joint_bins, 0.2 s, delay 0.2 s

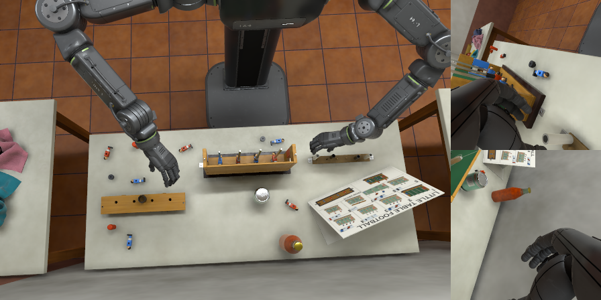R joints 103 82 -123 120 54 -27 -13, 503 -319 988, 50 -28 -82, 50 87 0, 51, tips 12 8 104, 18 71 105, 3 71 105, -10 71 103, -23 73 92. L joints 52 60 -101 93 125 -26 -118, 399 222 745, 33 -9 -94, 25 97 -1, 43, tips 13 -12 105, 18 -67 105, 3 -67 106, -11 -67 102, -23 -69 91. Torso joints 772. Base. Camera 649 -140 1946, -21 1 -98, 5 100 0

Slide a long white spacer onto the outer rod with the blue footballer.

128 128 128 128 128 128 128 161 128 128 128 128 128 128 128 128 128 128 128 128 128 128 128 116 115 139 106 136 121 113 85 128 126 128 128 130 128 128 130 128 128 130 128 128 131 128 128 128 128 128
